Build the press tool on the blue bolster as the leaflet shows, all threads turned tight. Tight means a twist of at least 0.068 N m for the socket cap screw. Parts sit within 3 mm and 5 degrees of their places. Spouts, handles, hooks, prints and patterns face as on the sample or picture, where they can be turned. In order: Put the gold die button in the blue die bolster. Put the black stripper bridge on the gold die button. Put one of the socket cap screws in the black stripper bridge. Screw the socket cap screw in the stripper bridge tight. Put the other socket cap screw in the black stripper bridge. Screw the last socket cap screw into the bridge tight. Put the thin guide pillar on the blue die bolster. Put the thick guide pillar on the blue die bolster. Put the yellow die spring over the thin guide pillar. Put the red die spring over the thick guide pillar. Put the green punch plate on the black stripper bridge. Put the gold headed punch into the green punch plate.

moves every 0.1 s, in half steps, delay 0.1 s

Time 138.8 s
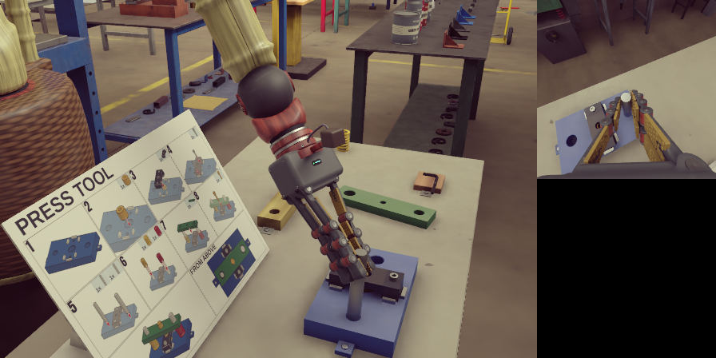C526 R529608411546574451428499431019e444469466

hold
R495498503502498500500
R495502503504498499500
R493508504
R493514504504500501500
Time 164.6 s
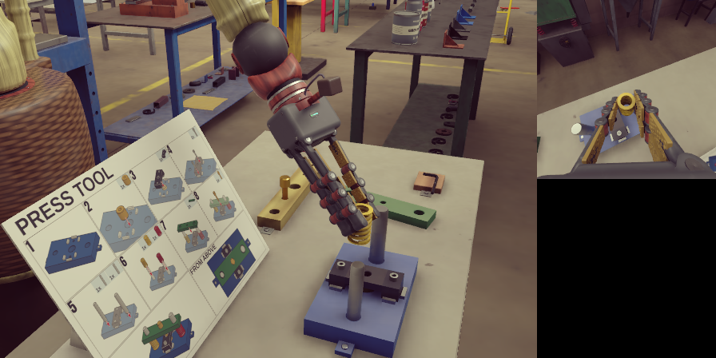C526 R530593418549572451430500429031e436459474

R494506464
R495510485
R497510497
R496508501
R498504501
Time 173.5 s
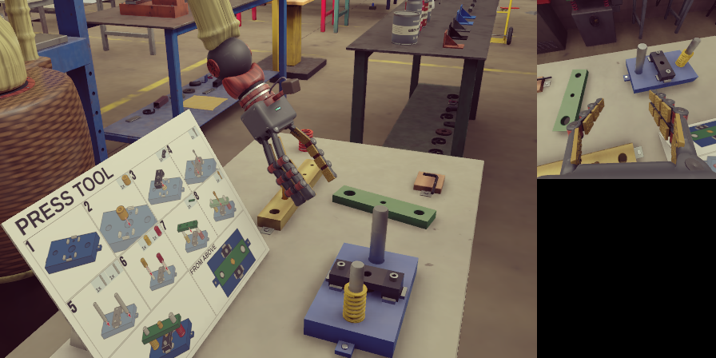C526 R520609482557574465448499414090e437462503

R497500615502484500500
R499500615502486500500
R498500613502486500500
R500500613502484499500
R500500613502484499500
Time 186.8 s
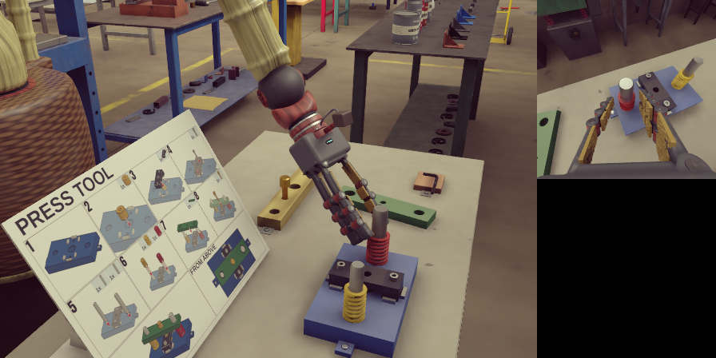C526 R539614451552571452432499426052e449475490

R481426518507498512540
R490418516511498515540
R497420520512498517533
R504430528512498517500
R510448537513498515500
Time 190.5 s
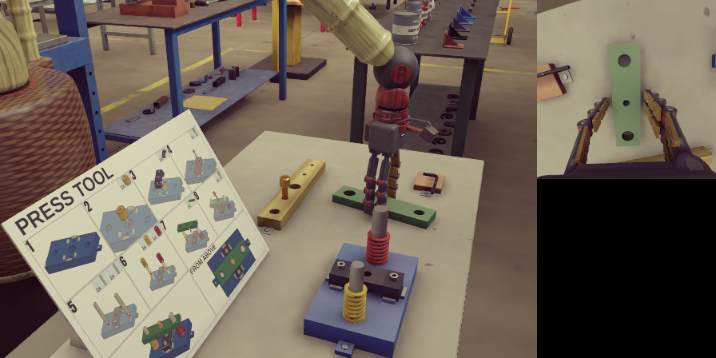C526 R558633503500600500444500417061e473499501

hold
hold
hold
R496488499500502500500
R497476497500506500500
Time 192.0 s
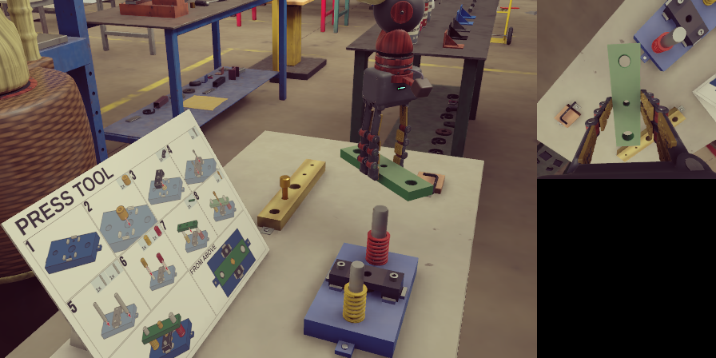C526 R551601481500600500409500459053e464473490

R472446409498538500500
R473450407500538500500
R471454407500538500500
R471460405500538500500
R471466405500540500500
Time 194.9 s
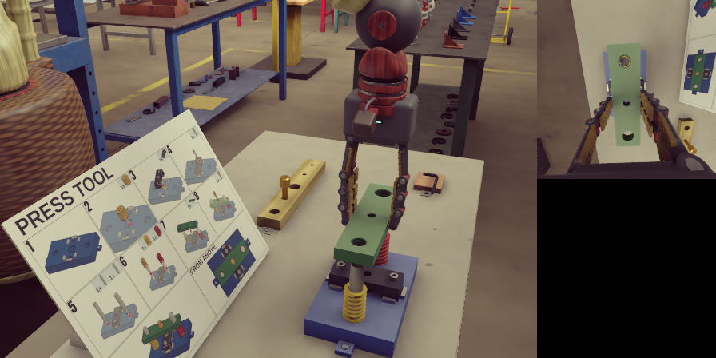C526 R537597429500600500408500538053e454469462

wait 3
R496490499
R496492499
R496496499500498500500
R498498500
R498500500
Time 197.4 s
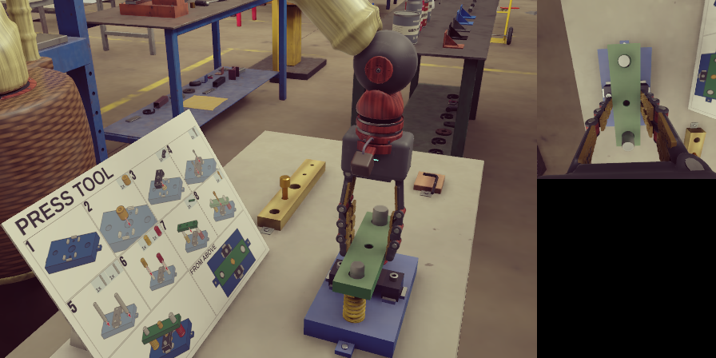C526 R536612429500600500407500538053e458478460

R496496501
R496498501
hold
hold
R498500501500500500514
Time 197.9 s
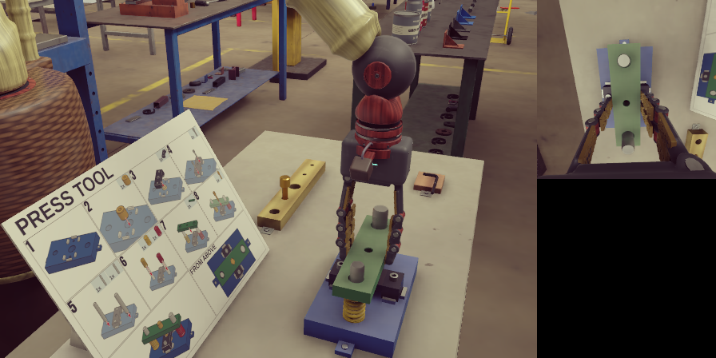C526 R536613429500600500407500538053e458479460

R498496501
hold
hold
hold
hold
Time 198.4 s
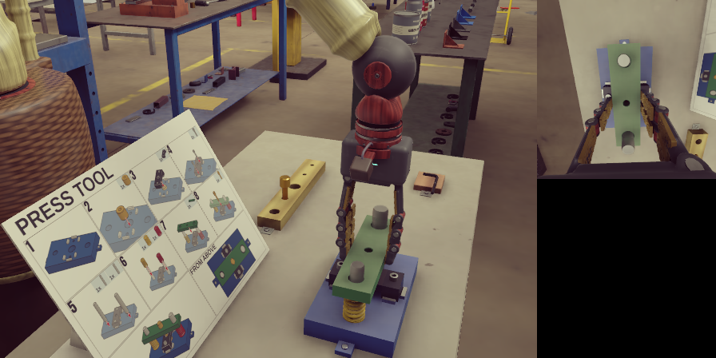C526 R537613429500600500407500538057e458479460

hold
hold
hold
R498488500
R496476501
R494456507
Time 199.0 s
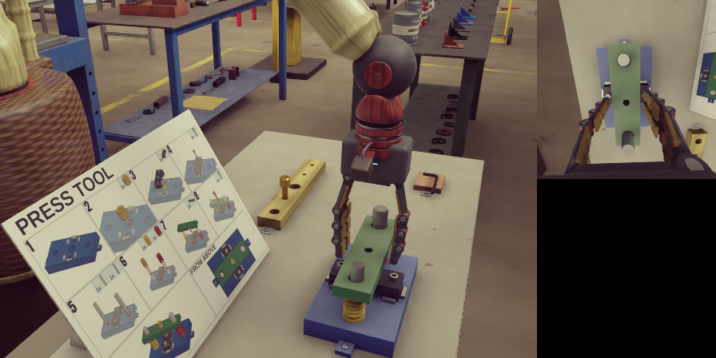C526 R537612429500600500407500538067e458479460

R490440516500500500472
R486426532
R478428550500498500500
R470444573
R463466588
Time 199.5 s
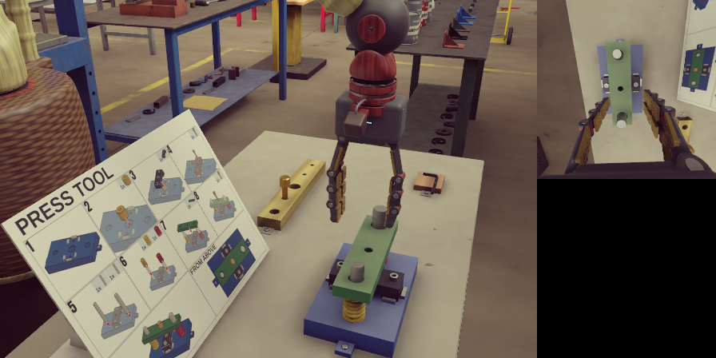C526 R534598435501600500407501537067e453466465

R461486596
R460498597
R458508599
R458512599
R458516597502498500500
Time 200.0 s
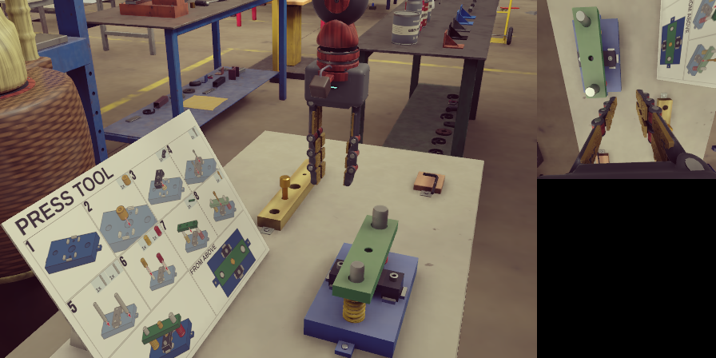C526 R523595463500600499407501537039e448452481

R458518597
R458522597
R459524595
R459528593
R460530589
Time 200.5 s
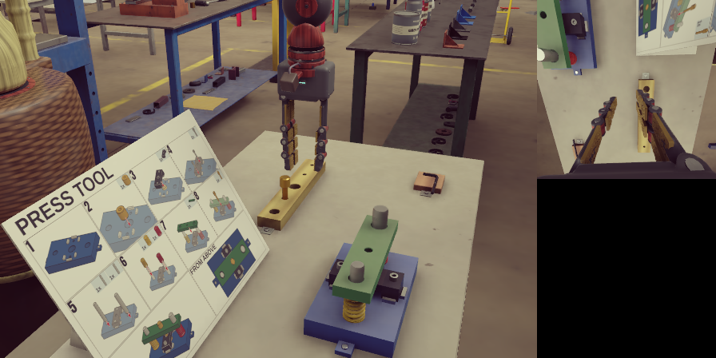C526 R513602489500600499407501536039e447450495

R467534578
R473538561
R481534537
R488526518
R494514507
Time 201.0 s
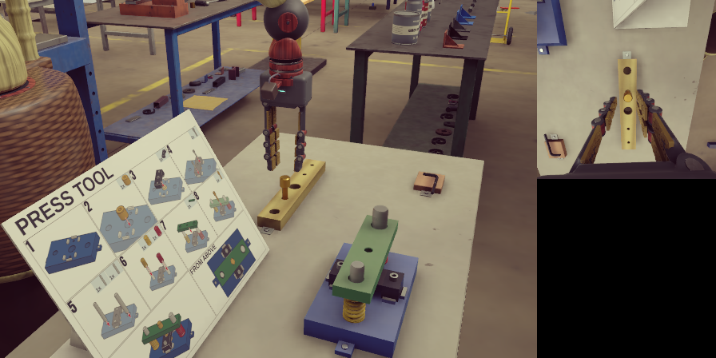C526 R506611505500600499407500536039e449454502

hold
hold
hold
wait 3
R499498498
hold
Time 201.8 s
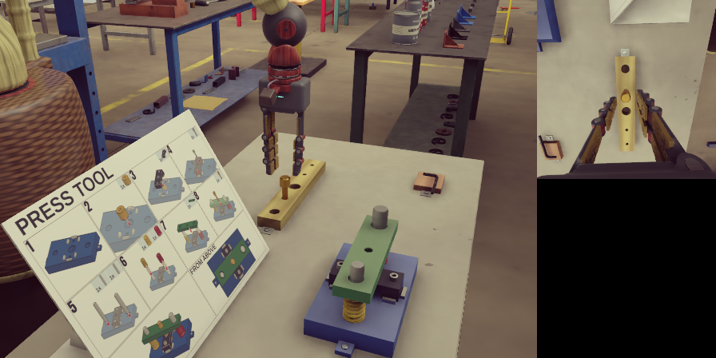C526 R506613506500600500407500536039e450455503

hold
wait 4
R497502497
R497508497
R499516498500498500500
R500520500500498500471
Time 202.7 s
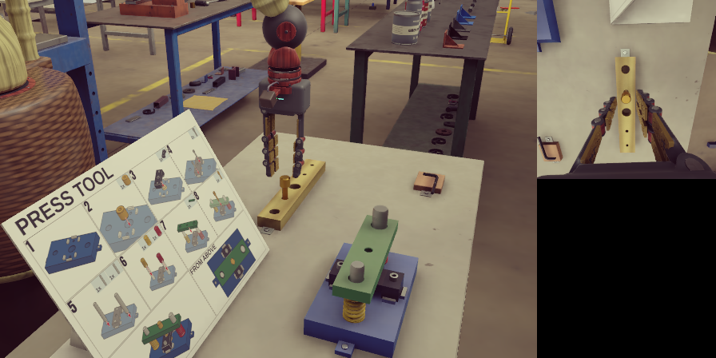C526 R506614506500600500407500536039e450456503

R498518500
R496512499
hold
hold
hold
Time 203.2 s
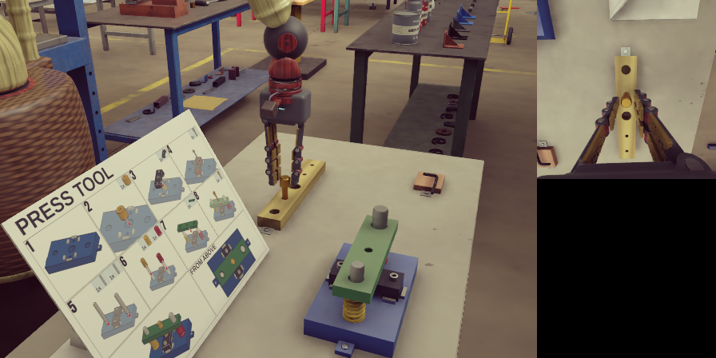C526 R506619506500600500406500535026e453459503

hold
R498490500
R498482500
R499466498
R499452496
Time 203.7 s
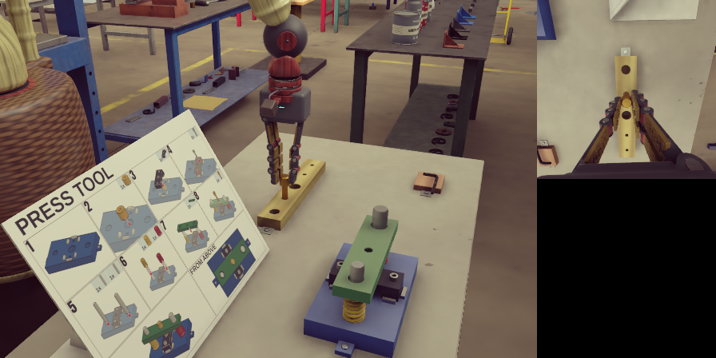C526 R506618506500600500406500535020e452458503

R503436488
R508428475
R515428454
R522436435500502500500
R530448419
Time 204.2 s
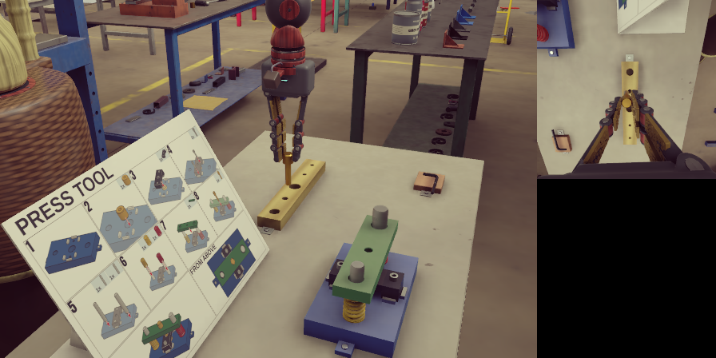C526 R508602501500600500406500535020e445449499

R534460409
R535468404
R536474402
R536476402498502500500
R534480401
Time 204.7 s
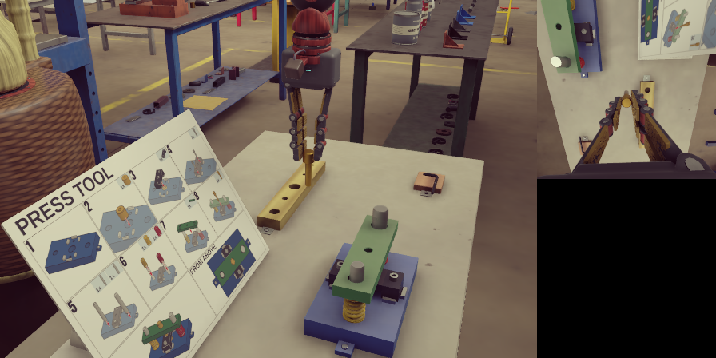C526 R518593477500600501407500536020e444448487

R536482402
R536482400
R536484400
R536488400
R535494404499502498500
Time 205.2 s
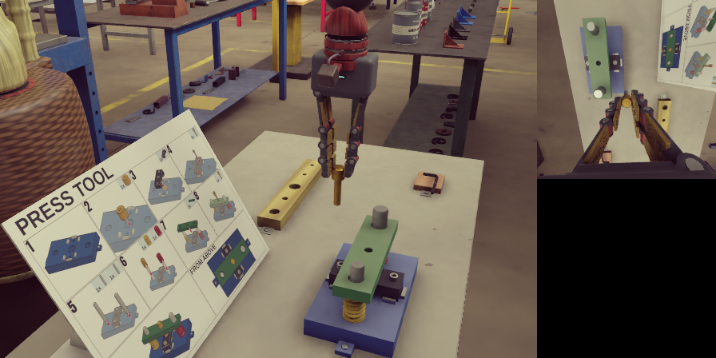C526 R528589451500600500407499537020e448455474

R532500411
R525506428
R517512446
R507514471
R501510488
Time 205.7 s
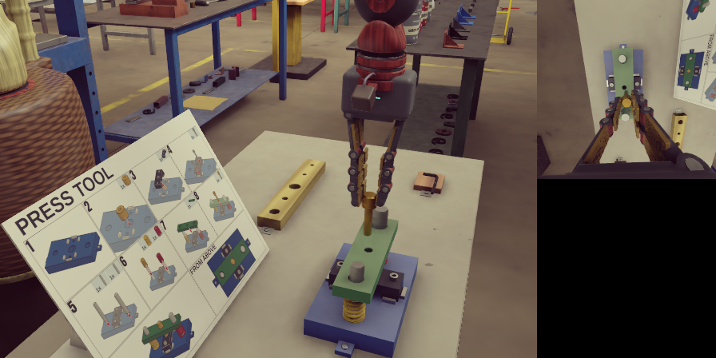C526 R536590430500600500407500538020e452465463

R498508500
R498506501500500500500
R498504501
hold
R498498500
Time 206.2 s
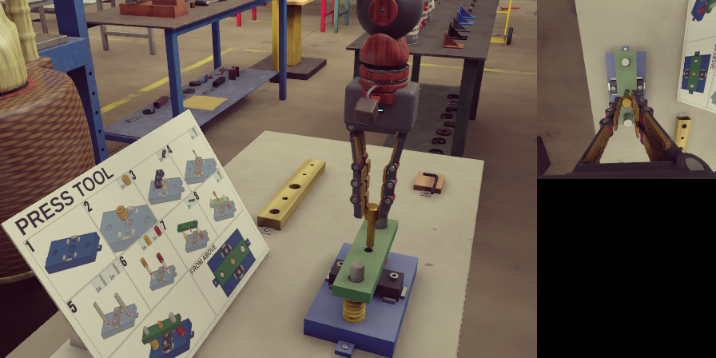C526 R537593428500600500407500537020e453468462

hold
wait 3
R496496501
hold
hold
R498496501
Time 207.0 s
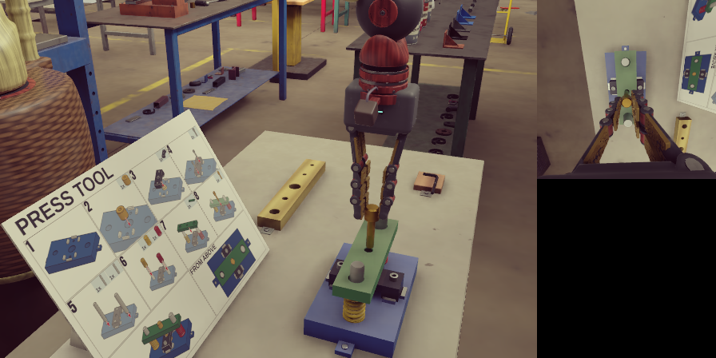C526 R537594428500600500407500537020e453468462

hold
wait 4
R496498499
R496500499
R496504499
R498506500
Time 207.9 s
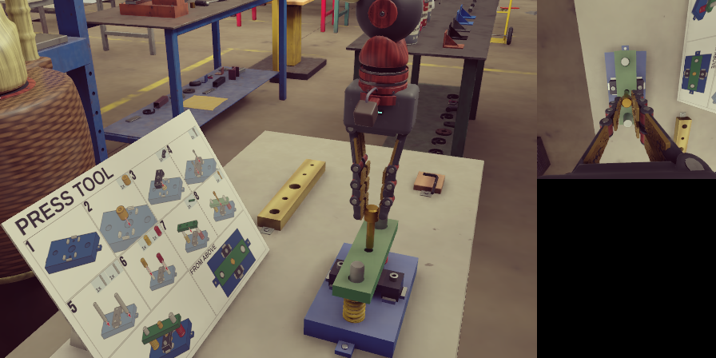C526 R537594429500600500407500537020e453468462

R498508500
R498508500
R498508500
R498510500
R498510500
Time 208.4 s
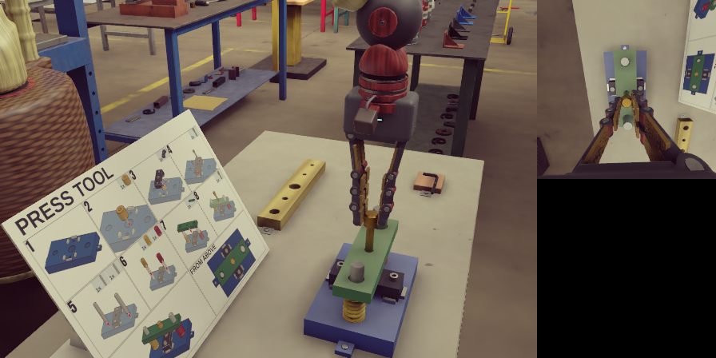C526 R537597429500600500407500537020e454470461

R498512500
R498514500
R496514501
R496514501
R496514501
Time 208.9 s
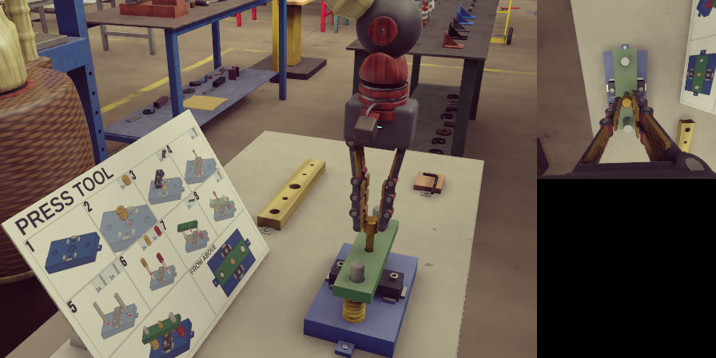C526 R537599429500600500407500538020e455472461

R496514499
R496514499
R496514501
R496514501
R496514501
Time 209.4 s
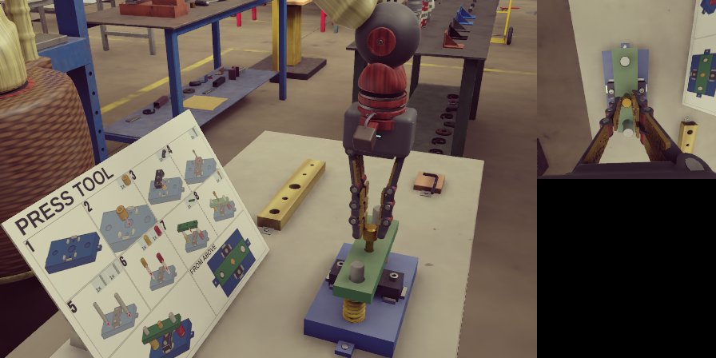C526 R537602429500600500407500538020e456474461

R496514501
R496512499
R496512499
R496514501
R496514501
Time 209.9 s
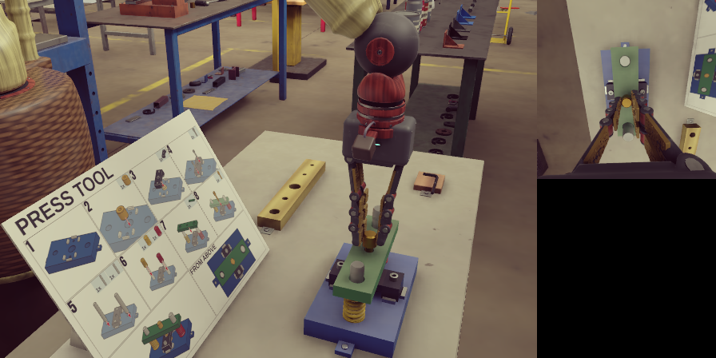C526 R537606429500600500407500537020e457475460

R496514501
R496514501
R494514501
R493514502
R493516502
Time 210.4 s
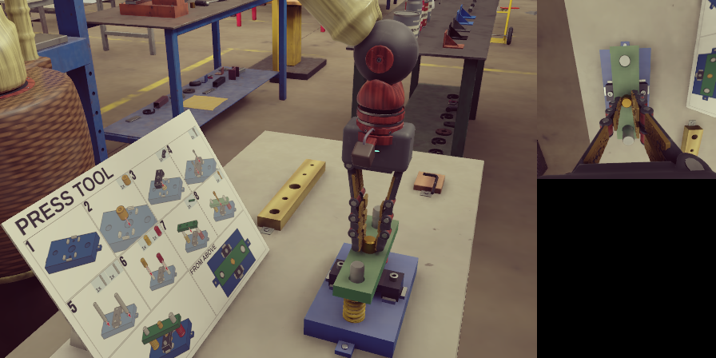C526 R537608429500600500407500538020e457477460

hold
hold
R498496500
hold
hold
